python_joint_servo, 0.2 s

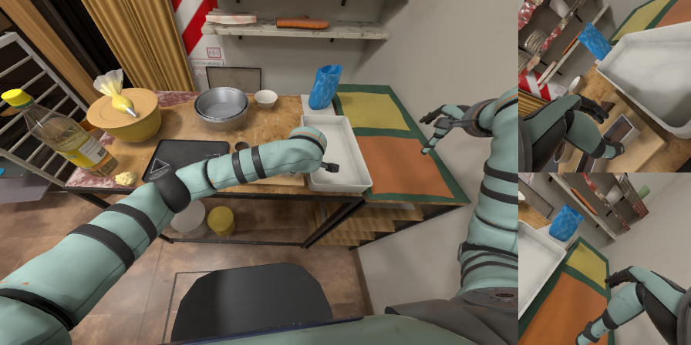R joints 18 51 32 129 89 -140 84, 420 -468 193, 15 -8 -99, 87 -46 17, 81, tips 13 -10 103, 18 89 104, 3 90 105. L joints 72 1 -58 89 64 -123 114, 451 -152 66, 0 1 -100, -99 16 0, 44, tips 13 -11 105, 17 -68 105, 3 -68 105. Torso joints 225. Base. Camera 146 -12 496, 55 -7 -83, -11 -99 1
right.servo_j([0.320, 0.883, 0.551, 2.255, 1.554, -2.435, 1.473])
right.gripper.move(0.081)
right.move_thumb(0.013, -0.010, 0.103)
right.move_index(0.018, 0.089, 0.104)
right.move_middle(0.003, 0.090, 0.105)
left.servo_j([1.261, 0.015, -1.010, 1.552, 1.113, -2.148, 1.997])
left.gripper.move(0.044)
left.move_thumb(0.013, -0.011, 0.105)
left.move_index(0.017, -0.068, 0.105)
left.move_middle(0.003, -0.068, 0.105)
torso.move(0.225)
base.move(0.000, 0.000, 0.000)

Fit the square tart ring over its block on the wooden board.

right.servo_j([0.321, 0.884, 0.548, 2.256, 1.554, -2.436, 1.476])
left.servo_j([1.283, 0.127, -0.992, 1.659, 1.234, -2.225, 2.072])
left.gripper.move(0.058)
left.move_thumb(0.013, -0.004, 0.105)
left.move_index(0.017, -0.075, 0.105)
left.move_middle(0.004, -0.075, 0.105)
